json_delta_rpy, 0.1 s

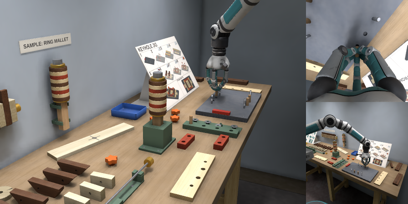R 558 -443 908, 0 0 -100, 91 -41 0, 6, tips 0 -11 146, 10 -4 146, 6 9 146, -7 9 146, -10 -3 146. Base. Camera 206 933 1309, 42 -85 -32, -90 -44 -1

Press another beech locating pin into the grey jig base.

{"arm": {"grip": 0.03}}
